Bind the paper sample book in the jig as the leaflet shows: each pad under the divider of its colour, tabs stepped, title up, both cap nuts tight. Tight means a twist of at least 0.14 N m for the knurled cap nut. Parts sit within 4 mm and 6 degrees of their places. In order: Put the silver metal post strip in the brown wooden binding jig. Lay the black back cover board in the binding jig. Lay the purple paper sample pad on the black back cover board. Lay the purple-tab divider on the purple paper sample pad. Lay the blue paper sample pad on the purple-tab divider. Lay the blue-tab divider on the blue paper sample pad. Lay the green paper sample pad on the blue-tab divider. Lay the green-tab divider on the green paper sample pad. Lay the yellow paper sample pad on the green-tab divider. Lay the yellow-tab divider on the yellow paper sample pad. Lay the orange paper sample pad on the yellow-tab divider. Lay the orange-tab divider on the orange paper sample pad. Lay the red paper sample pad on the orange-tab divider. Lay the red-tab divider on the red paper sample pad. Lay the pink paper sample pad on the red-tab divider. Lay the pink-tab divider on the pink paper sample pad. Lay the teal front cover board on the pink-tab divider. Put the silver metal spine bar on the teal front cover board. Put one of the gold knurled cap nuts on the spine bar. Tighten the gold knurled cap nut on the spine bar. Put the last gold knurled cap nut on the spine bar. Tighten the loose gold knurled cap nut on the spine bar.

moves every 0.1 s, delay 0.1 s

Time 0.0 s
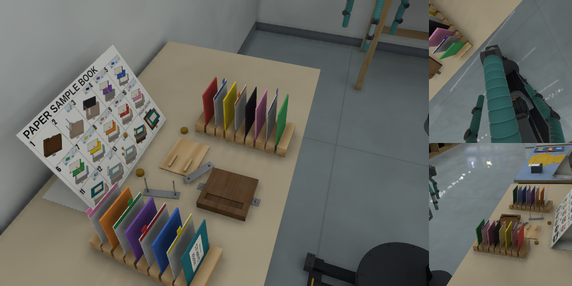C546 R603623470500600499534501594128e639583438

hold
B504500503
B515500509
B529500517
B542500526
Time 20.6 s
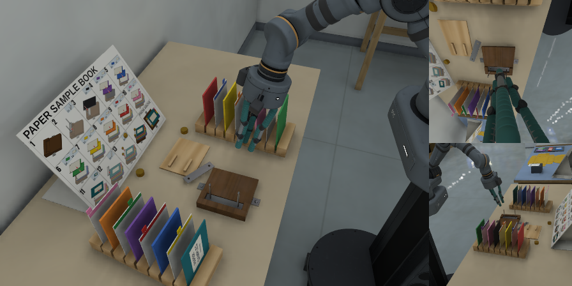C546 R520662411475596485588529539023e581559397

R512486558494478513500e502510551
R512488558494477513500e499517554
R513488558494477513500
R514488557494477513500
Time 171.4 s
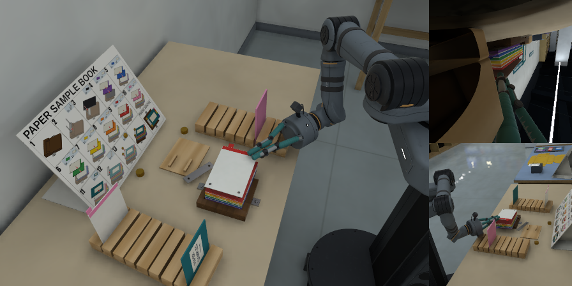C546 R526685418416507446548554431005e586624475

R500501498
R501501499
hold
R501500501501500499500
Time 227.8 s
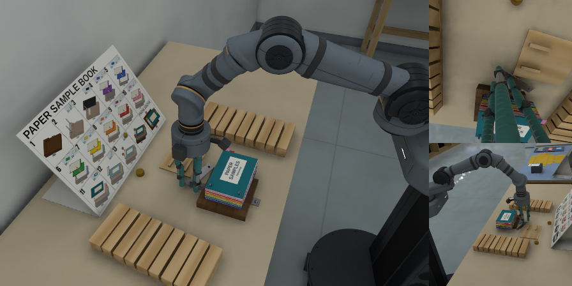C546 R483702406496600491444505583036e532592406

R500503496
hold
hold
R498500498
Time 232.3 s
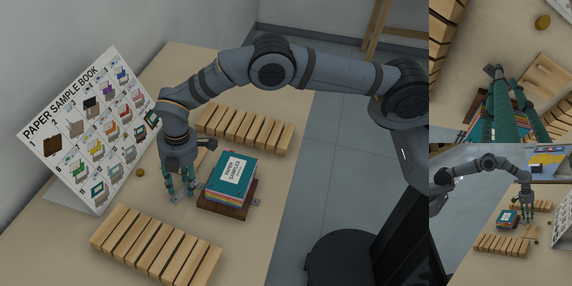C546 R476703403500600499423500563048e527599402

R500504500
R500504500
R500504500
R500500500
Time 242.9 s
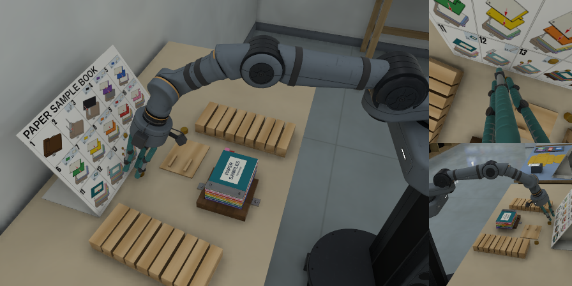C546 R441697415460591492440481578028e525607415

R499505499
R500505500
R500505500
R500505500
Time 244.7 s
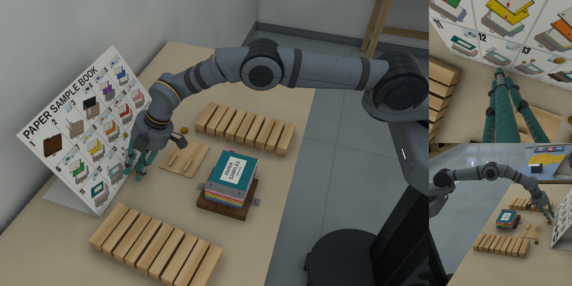C546 R441700415459591491440480577028e525609415

R511503494
R513503493
R514503494
R514503494
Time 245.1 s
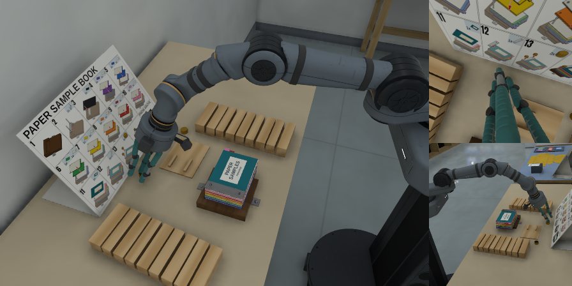C546 R445700413459591491440480577028e526603413

R514503493
R514503493
R514503493
R513503493
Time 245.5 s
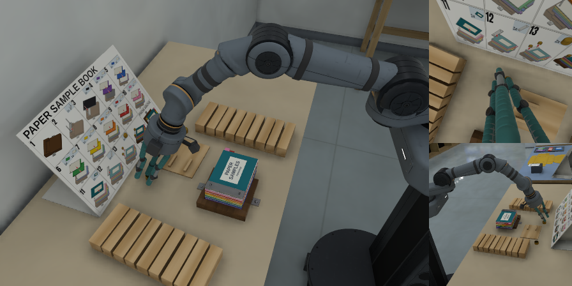C546 R450700411459591492440480577028e528598411

R513503493
R514503493
R514503493
R514502494
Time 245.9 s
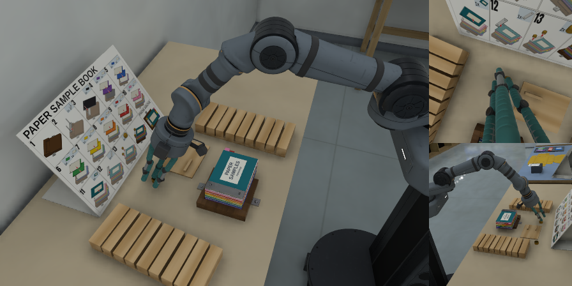C546 R455700409459591492440480577028e529593409

R514503494
R514503494
R514503493
R514503493500500499500
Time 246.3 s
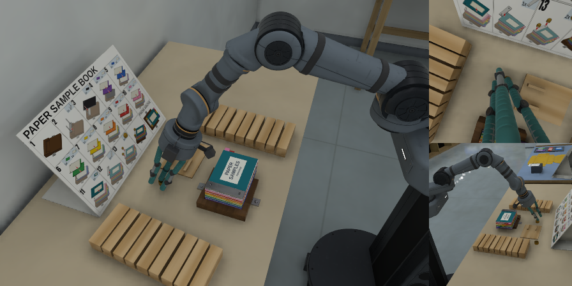C546 R461700406459591491440480577027e531590407

R514503493
R514503493
R513503494
R513503494
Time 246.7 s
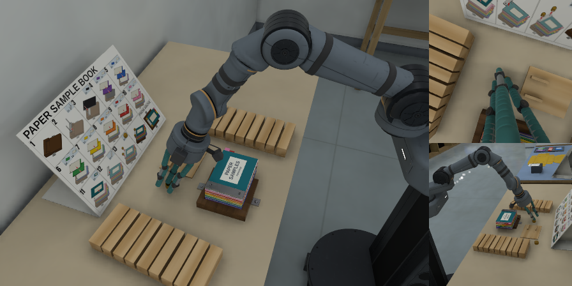C546 R466700404459591492440480577027e534588404

R510503495
hold
R502502499
hold
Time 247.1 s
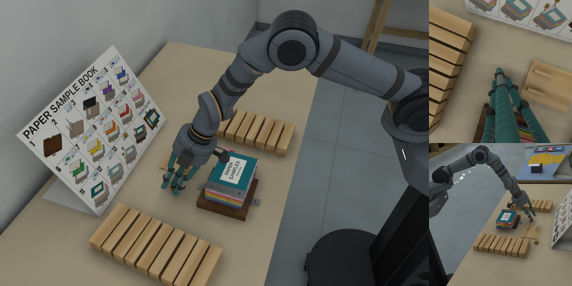C546 R470700402459591492440480577027e536587402

hold
R501496499500499498508
R501491499501498497500
R499492501502495494500
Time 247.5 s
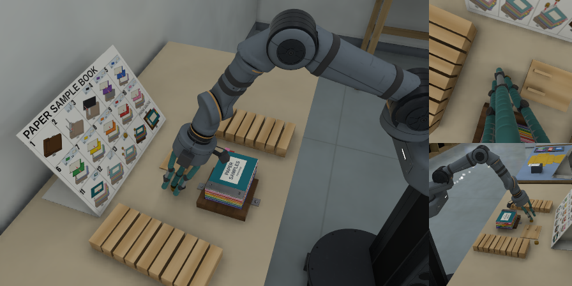C546 R470699402460591491439481577029e536586402

R500497501502492491500
R500500504504490488500
R501500504506487484500
R502499506507486483500
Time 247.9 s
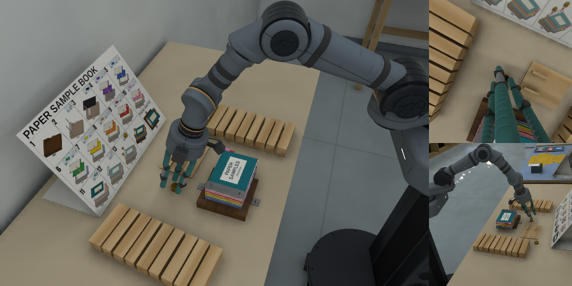C546 R470697403473596492429486569036e532585405

R502499507507487484500
R502500505505489487500
R502500502503493491500
R501500501502496496500
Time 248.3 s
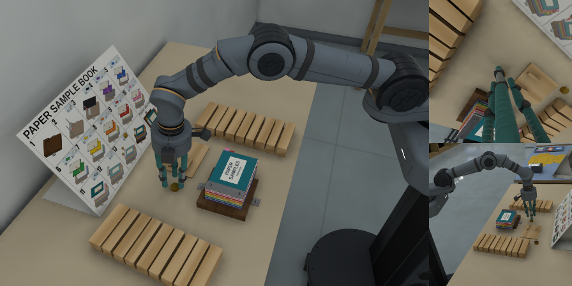C546 R471697405497600498415498553036e526597406

hold
hold
hold
R500504500
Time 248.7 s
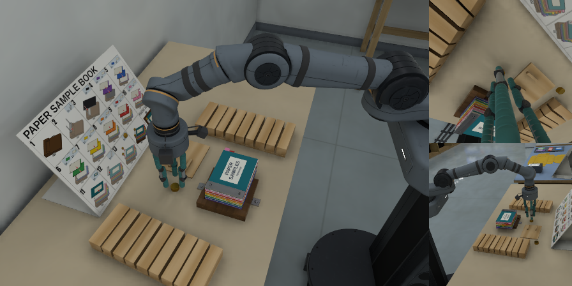C546 R471697406501600500414500550036e525601406

R501508500
R501511500
R500512500
R499511500
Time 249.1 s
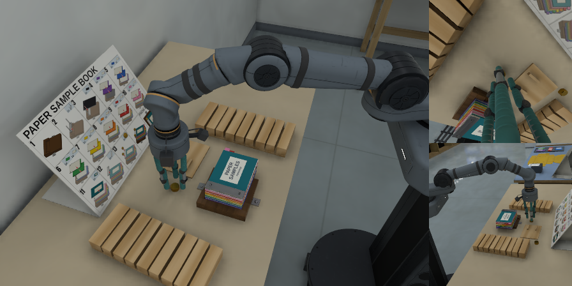C546 R471700406501600500414501550036e525603406

R500509500
R500505500
hold
hold
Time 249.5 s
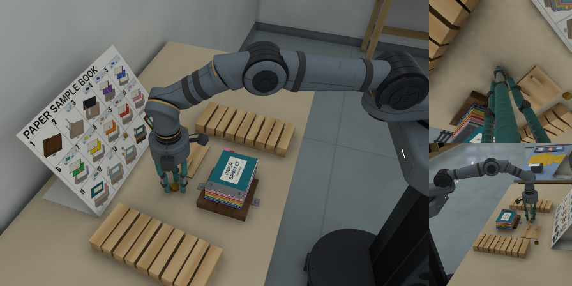C546 R471703405501600500414501550036e525605406

R500500500500500500464
hold
hold
hold
hold
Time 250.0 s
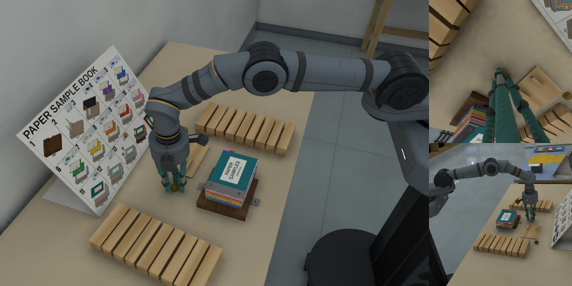C546 R471703405501600500414500550026e525605406

hold
hold
hold
hold
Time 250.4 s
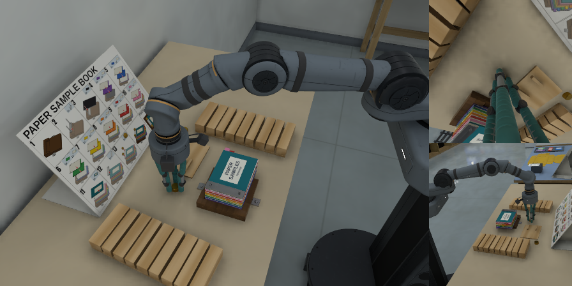C546 R471703405501600500414500550023e525605406

hold
R500492500
R501483499500498500500
R505476497500492499500
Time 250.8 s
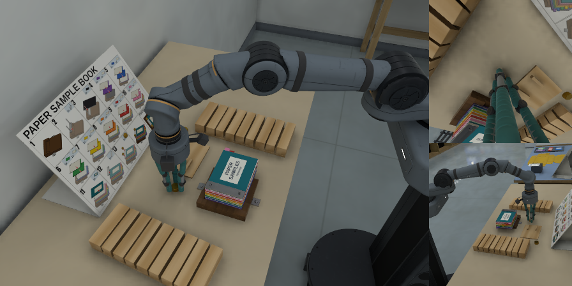C546 R471702405500600500414500550023e525604406

R511474494500484499500
R516473491500475500500
R521473487500468500500
R527474484501461499500
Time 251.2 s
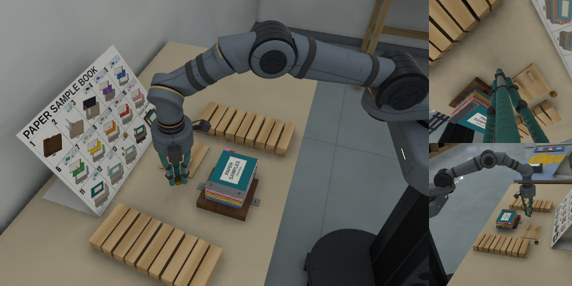C546 R475692403500600500404500529023e528591405

R530476483501456498500
R531479482501455498500
R529482483500456499500
R525489485500461499500
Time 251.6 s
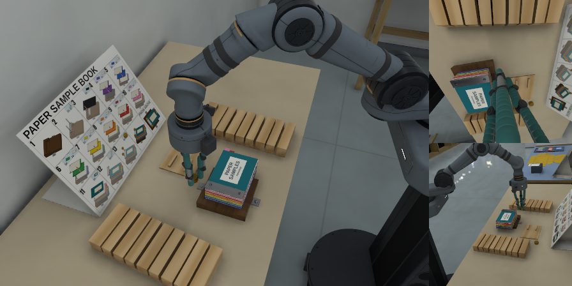C546 R487681396500600501405500467023e536575401

R521496488500468498500
R515500491500476498500
R510502493500482499500
R506506496500490500500
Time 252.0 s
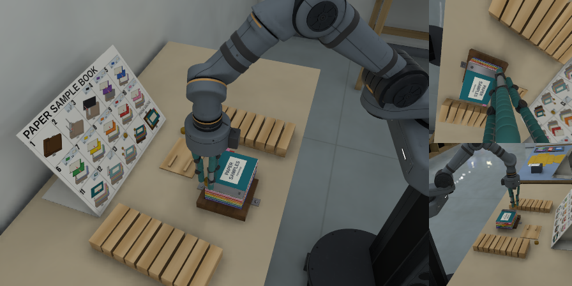C546 R496678391500600501433501426023e542568398

R503510498500496500500
R501508500
R500503500500499500500
hold
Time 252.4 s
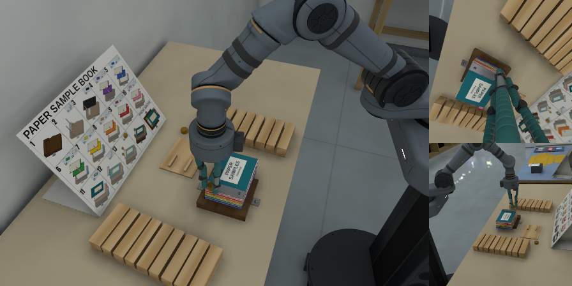C546 R498681390500600501440501420023e541569398

hold
hold
hold
hold
R499500506
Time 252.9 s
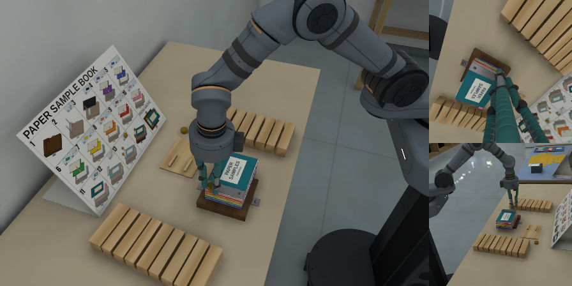C546 R498681390500600501441501419023e541569398

R497500511
R497500513
R497501512
R498503507
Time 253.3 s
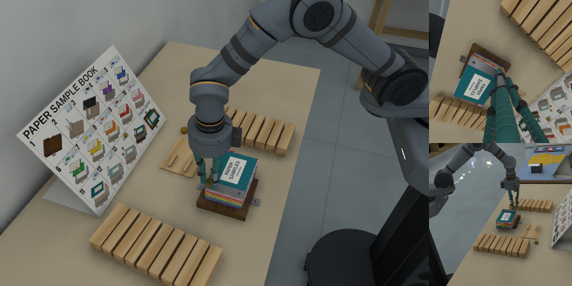C546 R497682394500600501441501420023e541569400

R499504502
R500503500
hold
hold
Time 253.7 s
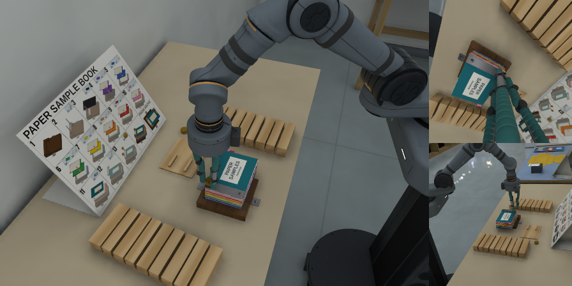C546 R497683395500600501441501419023e540570401

hold
R500500500500511500500
R500500500500531501500
R500501500500546501500
R500501500500550501500
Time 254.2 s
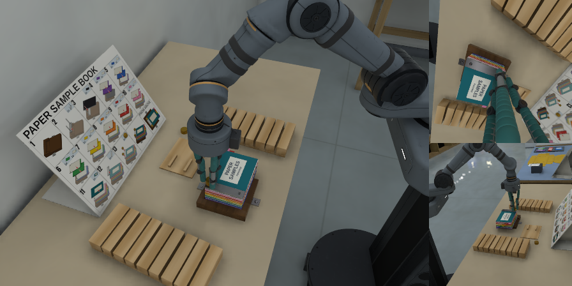C546 R497683395500600501425501434023e540570401

R500500500500550500500
R500500500500550500500
R500501500500550501500
R500501500500550501500
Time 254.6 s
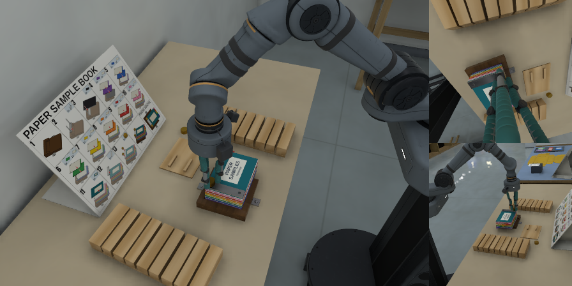C546 R497683395500600501400500503023e540570399

R500501501500550501500
R500500501500550501500
R500501501500550501500
R500502500500550501500
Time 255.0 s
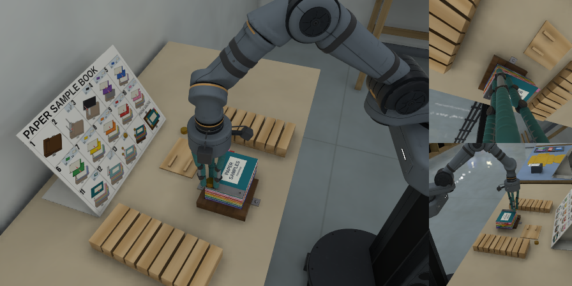C546 R497684395500600501429499571023e540570398

R500502500500550501500
R500501500500550501500
R500501501500550501500
R499502501500550501500
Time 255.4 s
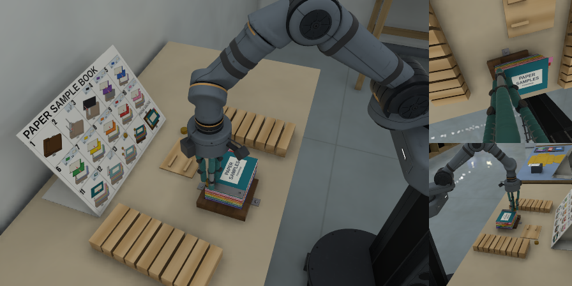C546 R497684395501600501497499600023e540571397

R499501501501550501500
R499501501501550501500
R500501501501550502500
R500501501501550502500
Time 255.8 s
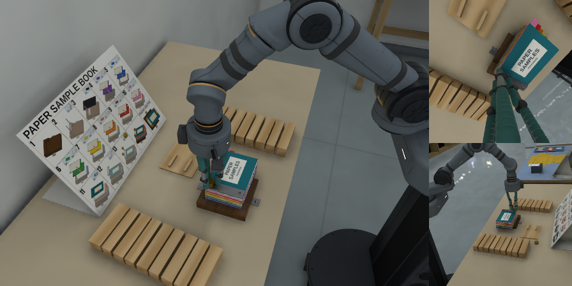C546 R497684395501600501566498575023e541572395

R500501501500550501500
R500501501500550501500
R500501501501550501500
R499501501501551501500
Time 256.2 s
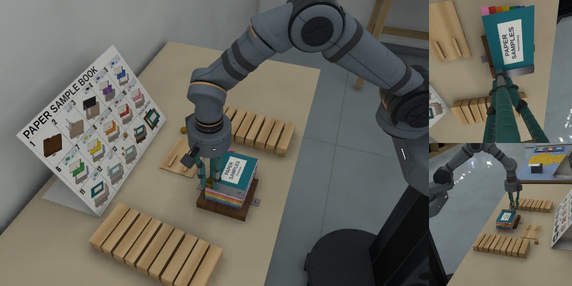C546 R497684395501600500600499510023e542572394

R500501501501551501500
R500501501501550501500
R500501501501550501500
R500501501501550501500
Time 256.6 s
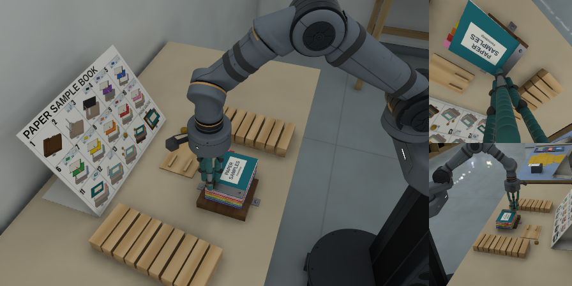C546 R497684395501600500579500438023e543574392

R500501501501550501500
R500502501501545501500
R500502501501527500500
hold
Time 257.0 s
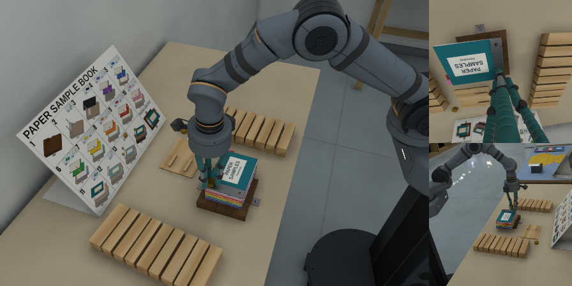C546 R497684395500600501518501402023e544575391

R500501501500501500500
hold
hold
R500500500500500500500
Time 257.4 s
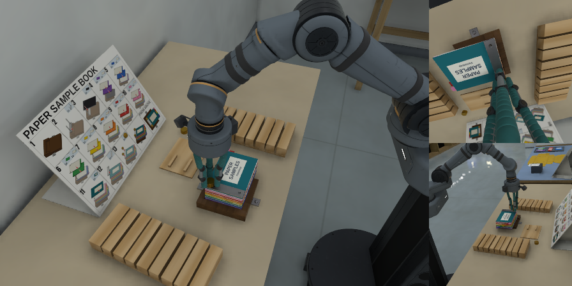C546 R497684395500600500510500400023e544575391

hold
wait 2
R500501501500499500510
R500501501501495500500
R500501501501476499500
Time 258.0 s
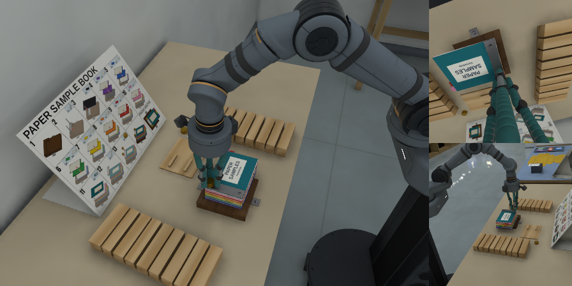C546 R497684395500600500510500400024e544575391

R500501500500457499500
R500500500500448499500
R500500500500446500500
R500500499500446500500
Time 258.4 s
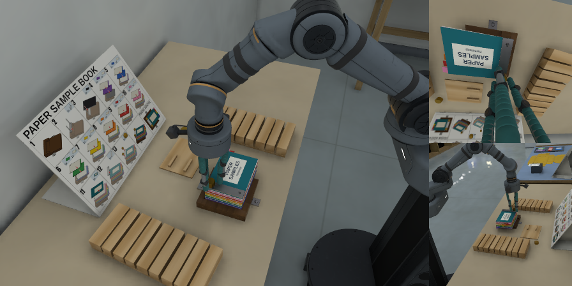C546 R497684395501600501560501420033e543574392

R500500499500446499500
R499500500500446499500
R500500501500446499500
R500500500500446499500
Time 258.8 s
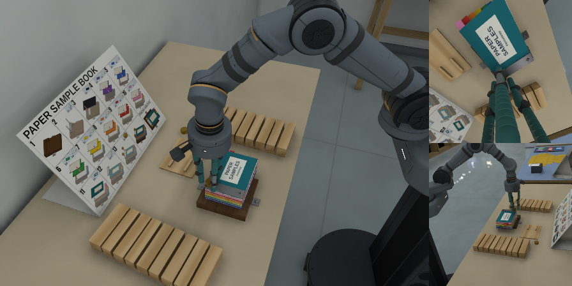C546 R497684395500600502599500488033e542573393

R500500500500446499500
R500500500500446499500
R500500500500447499500
R500500500500447499500
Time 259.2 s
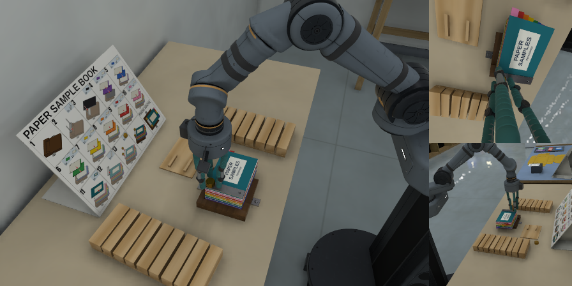C546 R497684395500600502577499564033e541571395

R500500500500446499500
R500500500500446499500
R500500500500446499500
R500500500500446499500
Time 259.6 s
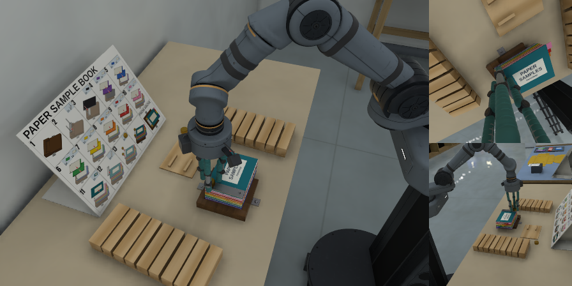C546 R497684395500600502506498600033e540571397

R500500500500446499500
R500500500500447499500
R500500500500447499500
R500500500500446499500
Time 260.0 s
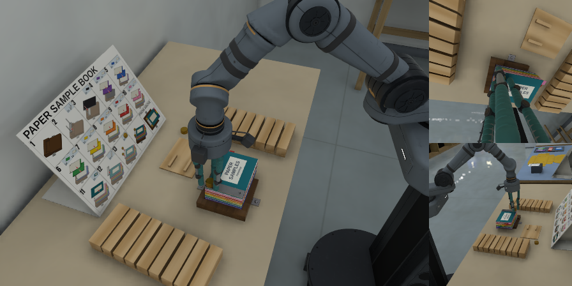C546 R497684395500600502432499573033e540570399

R500500500500446499500
R500500500500446499500
R500500500500446499500
R500500500500446499500
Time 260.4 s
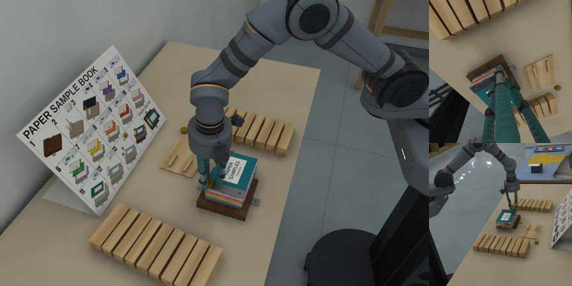C546 R497684395500600501400500501033e540570401

R500500500500446499500
R500500500500447499500
R500500500500450499485
R500500500500467500500
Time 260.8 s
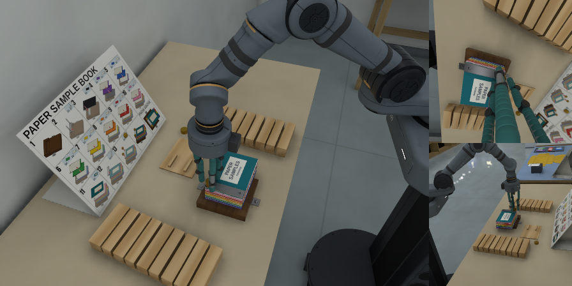C546 R497684395500600501430501429033e540571402

R500500500500486500500
R500500500500496500500
hold
hold
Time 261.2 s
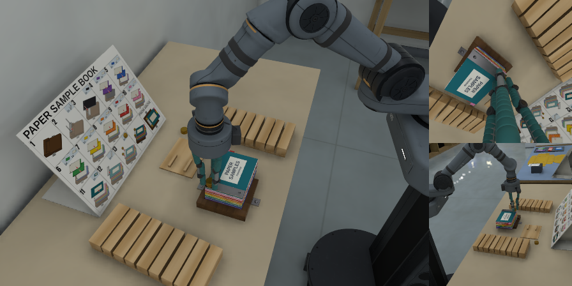C546 R497684395500600501456501410023e540571403

R499500501500502500494
R499500501500506500500
R500500500500524501500
R500500500500543501500
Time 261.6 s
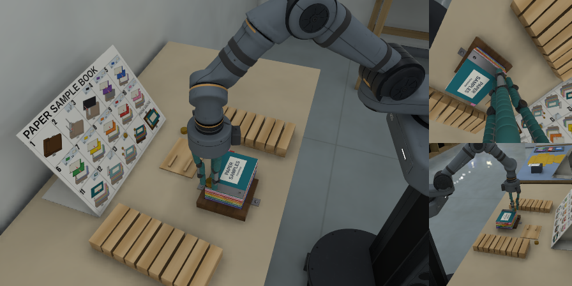C546 R497684395501600501452501412023e539571403

R500500501500553501500
R500500501500554501500e499499492
R500500501500554501500
R500500500501554500500
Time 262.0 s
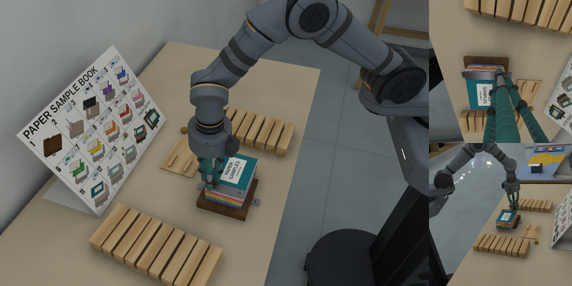C546 R497684395500600500406500465023e540570401

R500500500500553500500
R500500501500554501500
R500500501500554501500
R500500500500554501500
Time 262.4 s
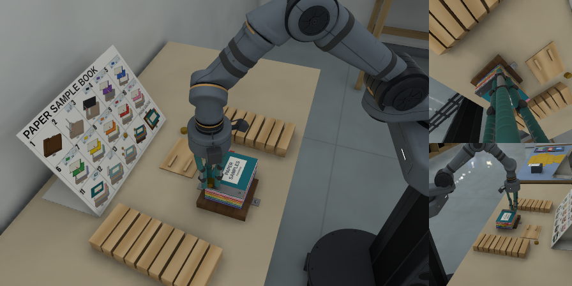C546 R497684395500600501410500544023e540570399

R500500500500554501500
R500500500500554501500
R500500500500554500500
R500500500500554501500
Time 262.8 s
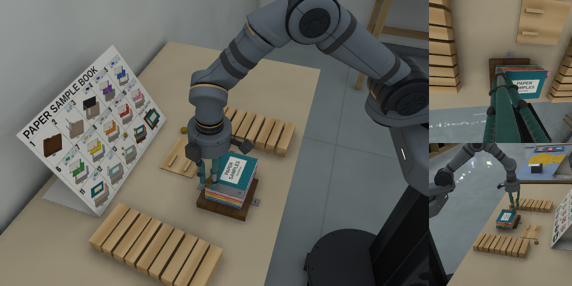C546 R497684395500600501470499595023e540571397

R500500501500554501500
R500500501500553501500
R500500500500553501500
R500500500500554501500
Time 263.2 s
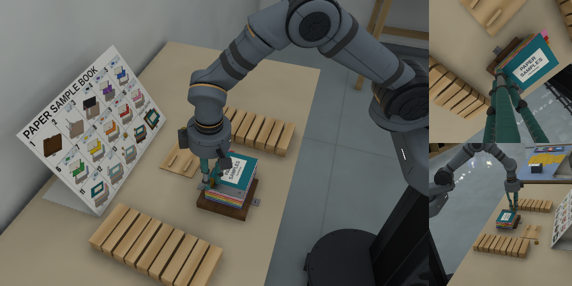C546 R497684395501600501548499588023e540571396

R500500500500554501500
R500500500501554501500
R500500500501554501500
R500500501500554501500
